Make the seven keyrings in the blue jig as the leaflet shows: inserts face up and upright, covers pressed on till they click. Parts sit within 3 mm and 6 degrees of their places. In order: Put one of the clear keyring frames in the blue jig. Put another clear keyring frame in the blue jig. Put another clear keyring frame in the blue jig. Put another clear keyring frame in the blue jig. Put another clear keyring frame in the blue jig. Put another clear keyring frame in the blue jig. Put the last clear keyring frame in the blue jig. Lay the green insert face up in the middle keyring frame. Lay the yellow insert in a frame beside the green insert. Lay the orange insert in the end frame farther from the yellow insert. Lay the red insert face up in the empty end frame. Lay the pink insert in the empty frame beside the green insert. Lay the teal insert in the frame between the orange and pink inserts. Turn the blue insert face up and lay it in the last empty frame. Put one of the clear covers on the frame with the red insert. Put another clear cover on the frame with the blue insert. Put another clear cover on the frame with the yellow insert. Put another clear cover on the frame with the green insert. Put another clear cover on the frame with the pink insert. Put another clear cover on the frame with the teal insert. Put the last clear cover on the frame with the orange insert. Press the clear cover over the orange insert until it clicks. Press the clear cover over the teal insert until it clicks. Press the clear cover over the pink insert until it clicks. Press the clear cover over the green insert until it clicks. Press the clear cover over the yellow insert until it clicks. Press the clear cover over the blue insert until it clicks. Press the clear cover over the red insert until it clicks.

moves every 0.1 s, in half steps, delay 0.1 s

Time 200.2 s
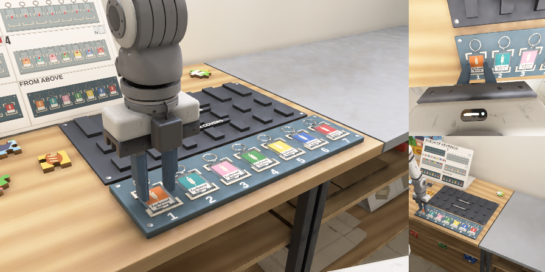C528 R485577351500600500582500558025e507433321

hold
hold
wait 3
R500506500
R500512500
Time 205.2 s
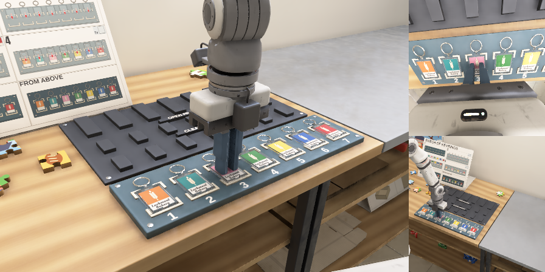C528 R510579368500600500582500558011e523435333

R525484516
R545480530
R552488536
R547496536
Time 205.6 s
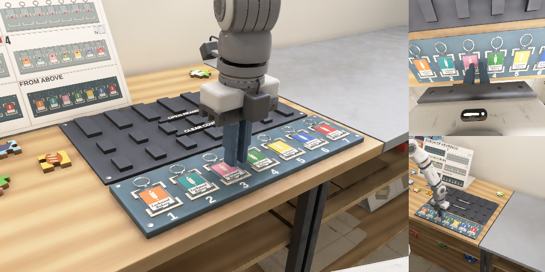C528 R515577372500600499582500558011e526434332

R533506526
R520512514
R508514505
R503512501
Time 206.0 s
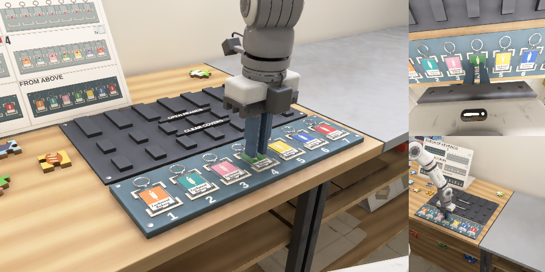C528 R523577377500600499582500558011e531436336

R500512500
R498514501
R498516501
R497520499
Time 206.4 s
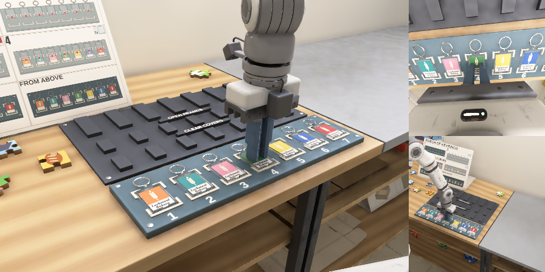C528 R523579377500600500582500558011e531437337

hold
hold
R499504498
R503490501
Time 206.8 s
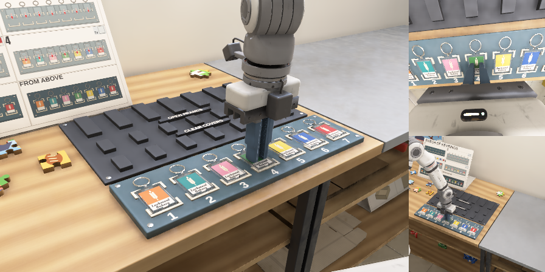C528 R523579377500600500582500558011e531437337

R523484515
R543480531
R552488538
R550496537
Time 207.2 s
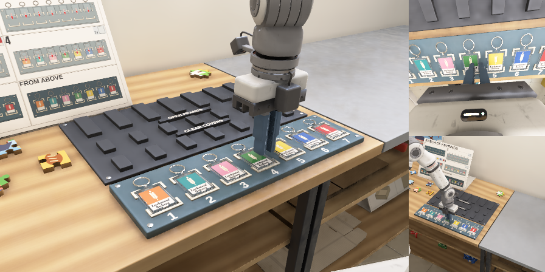C528 R528577380500600500582500558011e534436336

R535506526
R520512514
R507514506
R501512502
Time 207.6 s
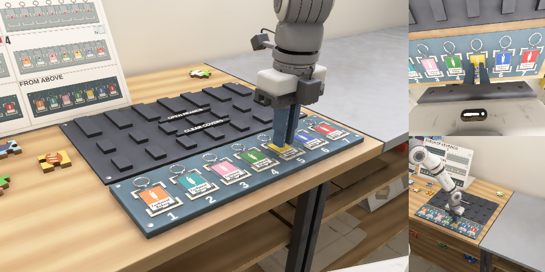C528 R536577386500600499582500558011e539438340

R500514500
R500514500
R500516500
R499520498
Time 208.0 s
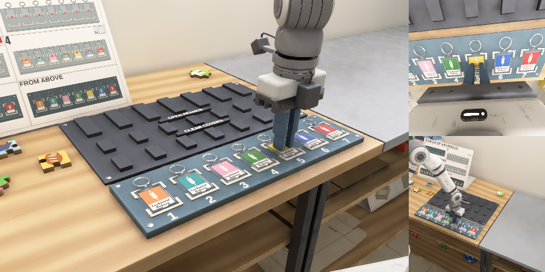C528 R536579386500600500582500558011e538439341

hold
hold
R499504498
R503492501
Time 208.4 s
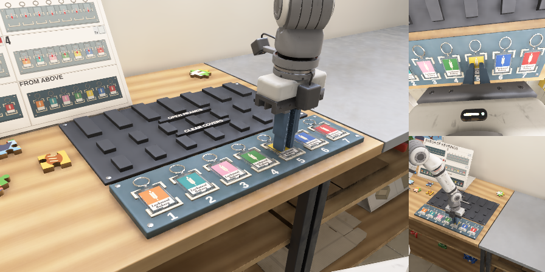C528 R536579386500600500582500558011e538439341

R523484515
R545480530
R554488538
R548498538
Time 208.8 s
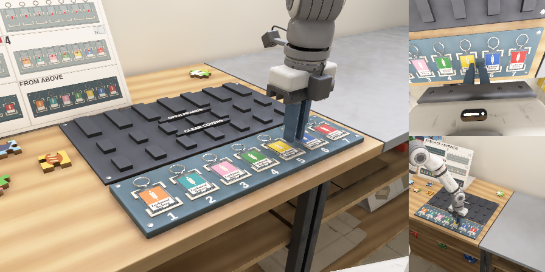C528 R542576391500600500582500558011e541438340

R532506524
R520510514
R508512505
R503514501
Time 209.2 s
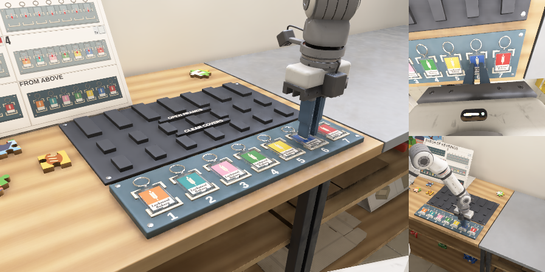C528 R549578395500600499582500558011e546441343

R500514500
R500514500
R500518500
R500520500
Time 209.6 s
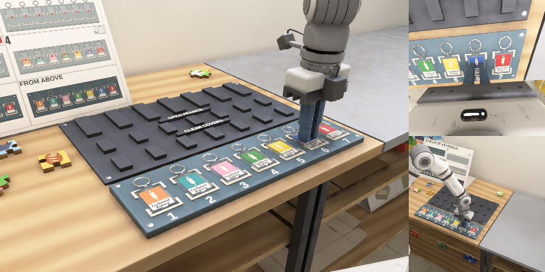C528 R549579395500600500582500558011e546442345

hold
hold
R499506498
R503492501
R523484515
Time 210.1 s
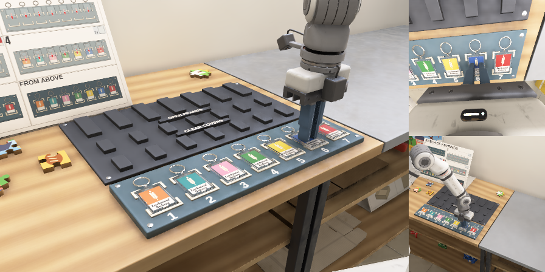C528 R549579395500600500582500558011e546442345

R544480533
R552488538
R547496536
R534504524
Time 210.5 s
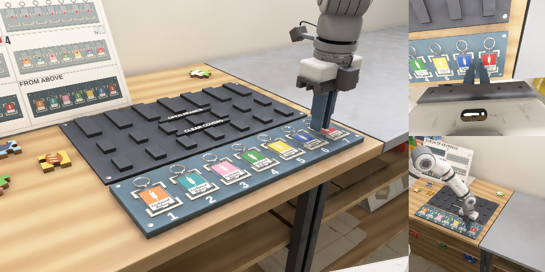C528 R556576400500600499582500558011e550443345

R520512514
R508514505
R501514502
R500514500
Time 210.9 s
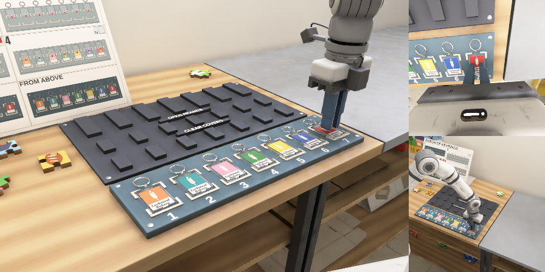C528 R561578404500600499582500558011e553446347

R500514500
R500518500
R500522500
hold
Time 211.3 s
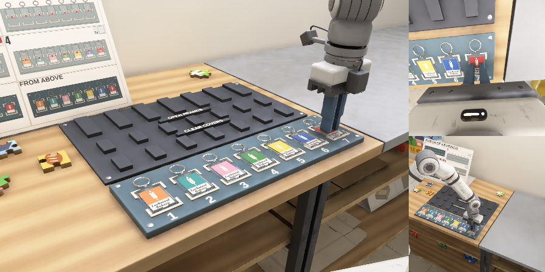C528 R561579404500600500582500558011e553446348

hold
R500508500500500500540
R500494500500500500540
R500470500500500500540
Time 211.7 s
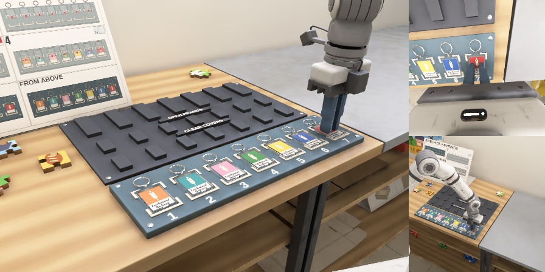C528 R561579404500600500582500558011e553446348

R502444499500500500540
R508424499500500500540
R518418502500500500540
R531418503500500500540
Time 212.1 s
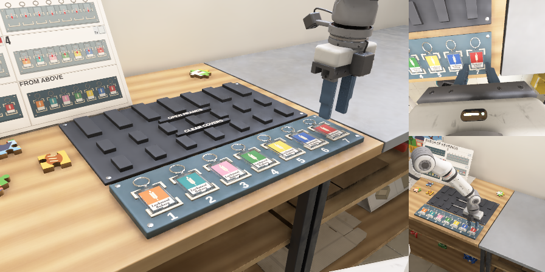C528 R562569404500600500582500558043e553441342

R540422504500500500540
R542434504500500500539
R536450506
R527468503
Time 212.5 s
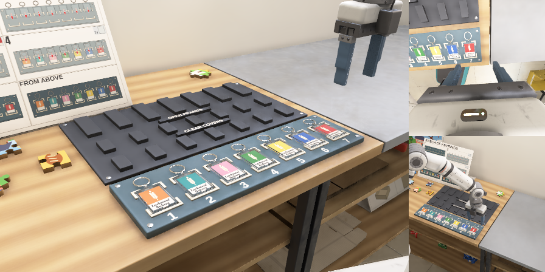C528 R570553405500600500582500558079e555434334

R518478502
R511488500
hold
hold
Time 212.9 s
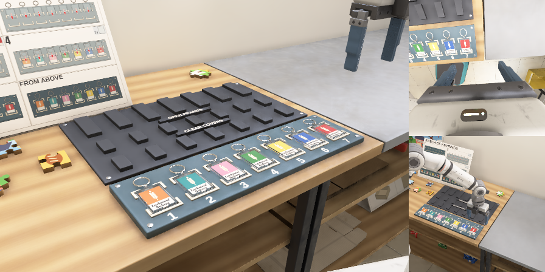C528 R574547405500600500582500558100e556433332

hold
hold
hold
hold
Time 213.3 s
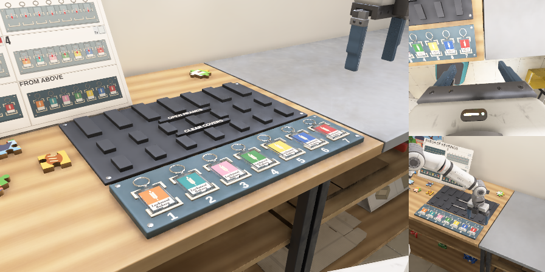C528 R574547405500600500582500558100e556433332

hold
hold
hold
hold
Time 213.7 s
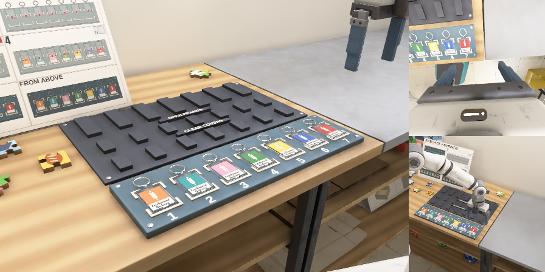C528 R574547405500600500582500558100e556433332

done
